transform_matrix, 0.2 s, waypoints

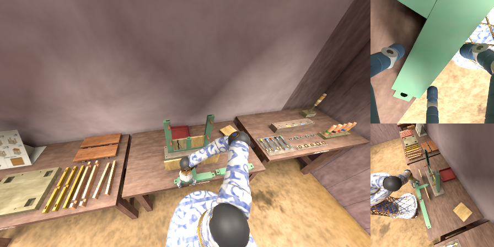R 386 66 22, 0 -1 -100, -100 0 0, 81, tips 0 -48 147, 42 24 147, -42 24 146. Base. Head -10 43. Camera 22 136 941, 72 -13 -68, -18 -98 0
matrix: 0.003 -1.000 -0.003 0.386 -1.000 -0.003 -0.006 0.066 0.006 0.003 -1.000 0.022; gripper: 0.081; thumb: 0.000 -0.048 0.147; index: 0.042 0.024 0.147; middle: -0.042 0.024 0.146
base: 0.000 0.000 0.000
head: -0.178 0.750

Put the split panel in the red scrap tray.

matrix: 0.004 -1.000 0.002 0.390 -1.000 -0.004 -0.006 0.064 0.006 -0.001 -1.000 0.056; middle: -0.041 0.025 0.147
